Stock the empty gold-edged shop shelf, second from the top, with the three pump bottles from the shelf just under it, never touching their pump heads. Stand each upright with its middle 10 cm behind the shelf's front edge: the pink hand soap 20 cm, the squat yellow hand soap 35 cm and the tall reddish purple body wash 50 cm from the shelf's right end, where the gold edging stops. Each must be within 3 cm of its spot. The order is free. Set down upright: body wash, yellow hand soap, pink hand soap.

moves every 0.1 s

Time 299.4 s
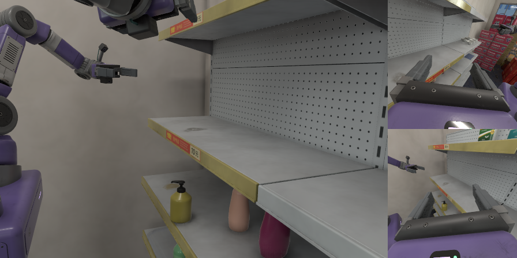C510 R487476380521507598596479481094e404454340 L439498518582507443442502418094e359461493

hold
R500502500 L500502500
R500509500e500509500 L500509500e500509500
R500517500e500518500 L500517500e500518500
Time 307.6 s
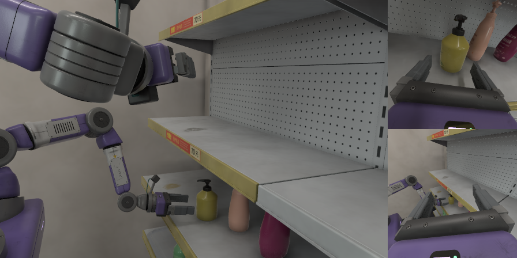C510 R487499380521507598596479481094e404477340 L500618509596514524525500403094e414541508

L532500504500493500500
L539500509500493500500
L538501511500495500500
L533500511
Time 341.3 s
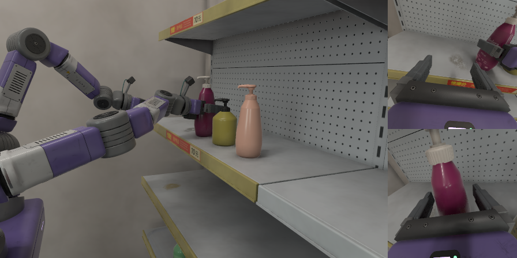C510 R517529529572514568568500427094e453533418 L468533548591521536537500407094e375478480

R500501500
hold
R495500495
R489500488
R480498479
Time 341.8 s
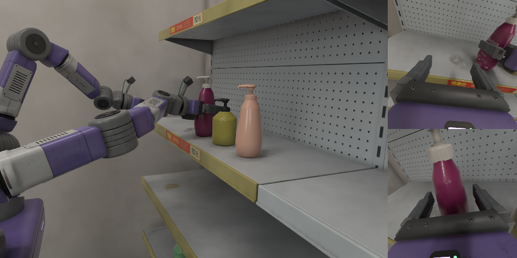C510 R515529526572514568568500427094e456532414 L468533549591521536537500407094e375479480

R471495472
R464493467
R460493464
R462494465
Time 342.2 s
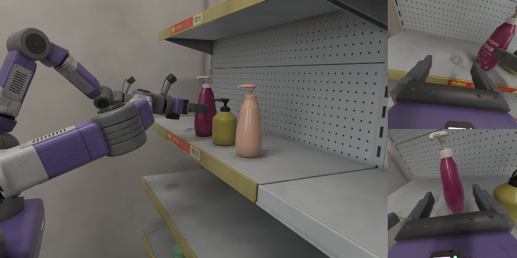C510 R501527513572513568568500427094e463525399 L468533549591521536537500407094e375479480

R467495469
R475496477e503492481
R483497485
R491498492
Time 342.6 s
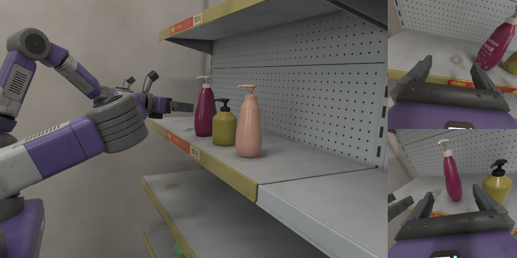C510 R490525502572513568568500427094e464521390 L468533548591521536537500407094e375479480

hold
R499500500
hold
hold
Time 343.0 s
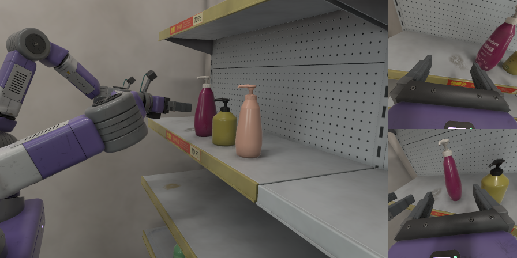C510 R489525501572514568568500427094e464521389 L468533548591521536537500407094e375479480

hold
hold
hold
hold
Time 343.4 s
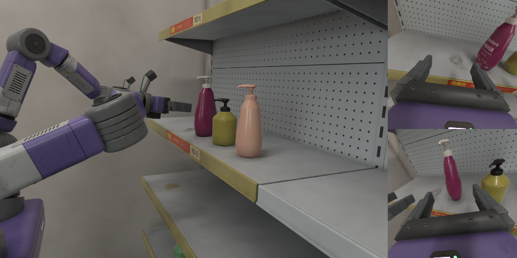C510 R489525502572514568568500427094e464521389 L468533549591521536537500407094e375479480

hold
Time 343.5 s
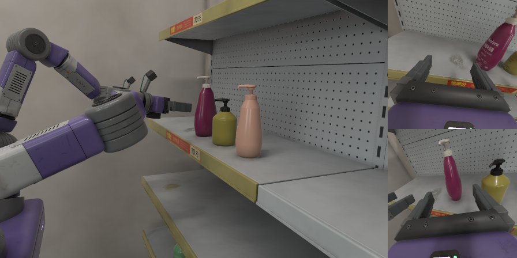C510 R489525502572514568568500427094e464521389 L468533548591521536537500407094e375479480

hold
hold
hold
hold
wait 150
done
